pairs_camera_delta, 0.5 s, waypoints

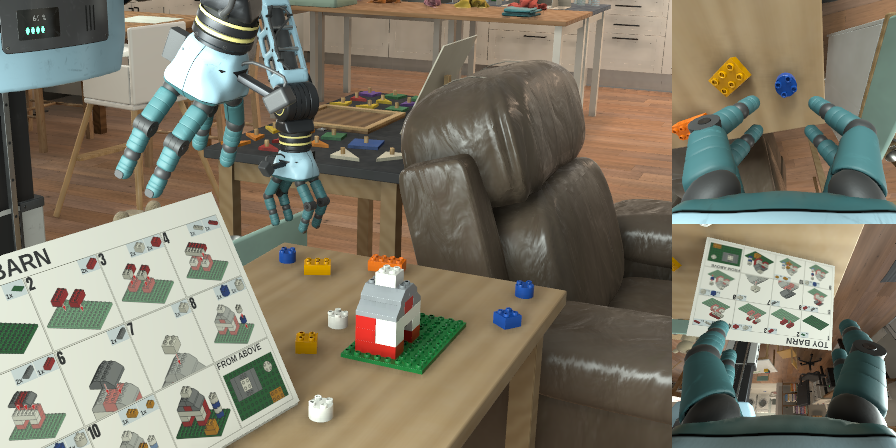R -158 -64 1008, -36 82 44, -43 27 -86, 112, tips 19 -66 131, 19 66 131, -19 66 131, -19 -66 131. L -74 -8 1840, -1 95 30, -78 -19 60, 50, tips 18 33 131, 19 -33 131, -19 -33 131, -19 33 131. Base. Camera 626, 1 -95 -30

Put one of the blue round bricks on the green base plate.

R: position x=+0 y=+0 z=+0 rotation rx=+0.1 ry=+0.0 rz=+0.0 middle middle_x=+0 middle_y=+0 middle_z=+0 ring ring_x=+0 ring_y=+0 ring_z=+0 | L: position x=-3 y=+35 z=+12 rotation rx=+0.1 ry=-1.3 rz=-0.3 grip=+1 thumb thumb_x=+0 thumb_y=+0 thumb_z=+0 index index_x=+0 index_y=+0 index_z=+0 middle middle_x=+0 middle_y=+0 middle_z=+0 ring ring_x=+0 ring_y=+0 ring_z=+0 | base forward=+0 left=+0 turn_left=+0.0
